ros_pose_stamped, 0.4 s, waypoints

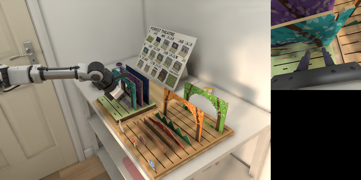R 729 235 62, 51 0 -86, 1 -100 0, 38. Base. Camera 408 -507 591, 39 77 -50, 86 -50 -9
pose: {position: {x: 0.7289, y: 0.2346, z: 0.0615}, orientation: {x: -0.965, y: -0.004, z: -0.262, w: 0.001}}
gripper: {position: 0.0383}
base: {forward: 0.0000, left: 0.0000, turn_left: 0.000}

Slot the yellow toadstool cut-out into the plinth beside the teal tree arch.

pose: {position: {x: 0.7288, y: 0.2346, z: 0.0555}, orientation: {x: -0.965, y: -0.005, z: -0.262, w: 0.000}}
gripper: {position: 0.0533}
base: {forward: 0.0001, left: 0.0002, turn_left: 0.000}
